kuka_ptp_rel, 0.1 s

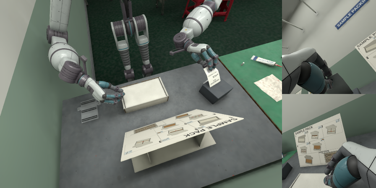R joints 0 38 -4 116 72 -47 28, 532 -188 940, 0 81 -58, 100 -1 0, 2, tips 21 47 153, 30 69 155, 6 70 155. L joints 18 59 -62 121 -67 -81 110, 538 308 947, 85 25 -46, -44 -13 -89, 0, tips 22 -53 152, 30 -69 154, 6 -70 154. Torso joints 566. Base. Camera 888 -137 1489, -50 8 -86, 28 96 -8

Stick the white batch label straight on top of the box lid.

R: GRIP(2.7)
L: PTP_REL {A1 -0.04, A2 -0.74, A3 -0.17, A4 1.12, A5 -0.43, A6 0.25, A7 -1.22}
